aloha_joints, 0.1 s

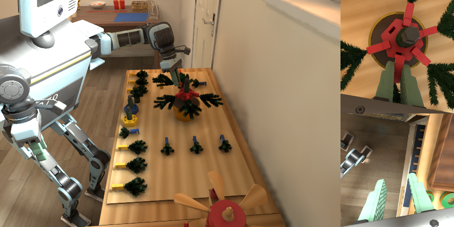R joints 131 61 -71 127 -69 108 18, 383 -269 248, 0 0 -100, 79 -62 0, 34. L joints 111 70 -65 122 -100 93 51, 489 345 180, 32 1 -95, 3 -100 0, 11. Torso joints 338. Base. Camera 890 -481 700, -37 70 -61, 88 47 0
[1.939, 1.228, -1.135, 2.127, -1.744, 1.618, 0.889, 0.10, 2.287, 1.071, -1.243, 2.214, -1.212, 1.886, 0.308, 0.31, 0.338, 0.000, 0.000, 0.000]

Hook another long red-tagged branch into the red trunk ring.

[1.939, 1.210, -1.143, 2.116, -1.758, 1.633, 0.890, 0.00, 2.287, 1.072, -1.243, 2.215, -1.212, 1.886, 0.307, 0.31, 0.338, 0.000, 0.000, 0.000]
